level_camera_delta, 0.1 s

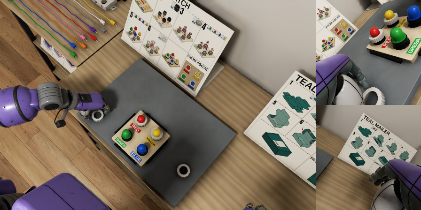R 180 719 17, 0 100 0, 77 0 63, 96, tips 15 -12 123, 21 106 124, 4 106 125, -13 107 122. L -224 944 396, 0 100 0, -93 0 -36, 30, tips 15 -15 124, 15 -77 126, 7 -44 74, -10 -40 66. Base. Camera 987, 0 91 42, 100 0 0

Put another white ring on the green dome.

R500500500 L500502500500500500494t500496500i500505500m500500500r500500500 B500500500
